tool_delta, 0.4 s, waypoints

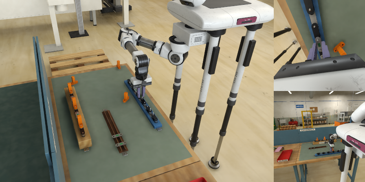R 29 824 1154, 0 100 0, -93 0 -37, 17. Base. Camera 1738, 0 57 82, 100 -1 0

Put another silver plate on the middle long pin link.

R500500503500500500515 B500500500
